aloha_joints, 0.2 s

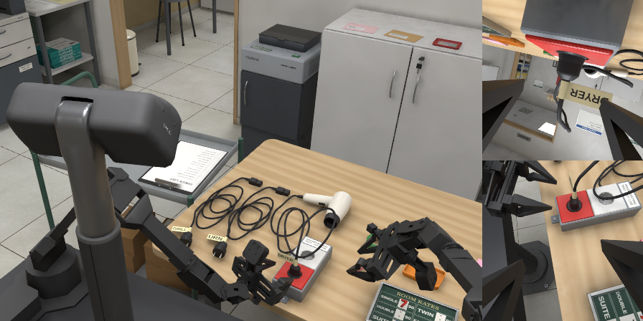R joints 26 -18 125 40 54 100, 307 -230 216, 10 63 -77, 99 -7 8, 66. L joints 80 39 96 -102 56 133, 316 -49 93, 89 -38 -27, 39 92 0, 66. Camera -543 -362 1007, 75 38 -54, 46 -89 2
[1.402, 0.674, 1.669, -1.779, 0.975, 2.321, 1.00, 0.462, -0.306, 2.186, 0.692, 0.940, 1.744, 1.00]

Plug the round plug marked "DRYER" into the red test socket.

[1.446, 0.610, 1.728, -1.744, 1.004, 2.311, 1.00, 0.462, -0.306, 2.186, 0.692, 0.940, 1.744, 1.00]
